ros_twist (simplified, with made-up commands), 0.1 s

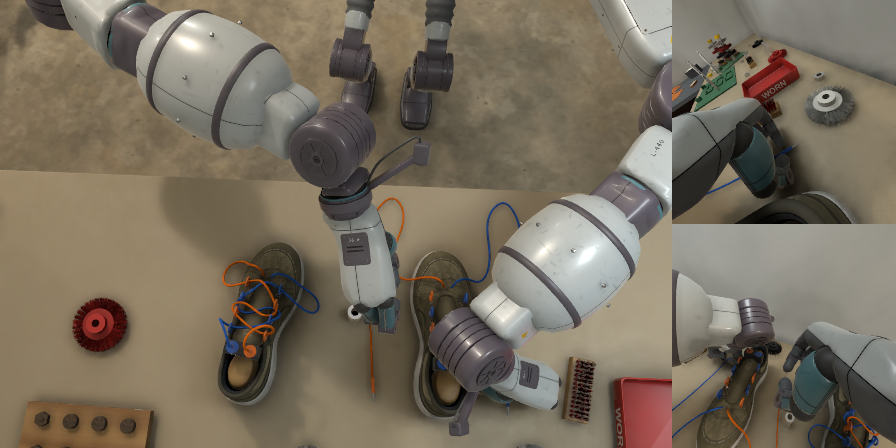R 839 50 182, 11 32 -94, 99 9 14, 3, tips 24 41 133, 27 75 135, 8 54 93. L 938 267 0, 8 -3 -100, 1 -100 3, 4, tips 24 -40 133, 26 -76 136, 9 -54 92. Base. Camera 980 5 1023, -27 -6 -96, -16 99 -1

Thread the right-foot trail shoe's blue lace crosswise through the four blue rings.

right_twist: {linear: {x: 0.000, y: 0.000, z: 0.000}, angular: {x: 0.00, y: 0.00, z: 0.00}}
right_gripper: {position: 0.003}
right_thumb: {thumb_x: 0.000, thumb_y: 0.000, thumb_z: 0.000}
right_index: {index_x: 0.000, index_y: 0.000, index_z: 0.000}
right_middle: {middle_x: 0.000, middle_y: 0.000, middle_z: 0.000}
left_twist: {linear: {x: 0.000, y: 0.000, z: 0.000}, angular: {x: 0.00, y: 0.00, z: 0.00}}
left_gripper: {position: 0.000}
left_thumb: {thumb_x: -0.010, thumb_y: -0.004, thumb_z: -0.009}
left_index: {index_x: 0.000, index_y: 0.000, index_z: 0.000}
left_middle: {middle_x: 0.000, middle_y: 0.000, middle_z: 0.000}
cmd_vel: {linear: {x: 0.000, y: 0.000}, angular: {z: 0.00}}
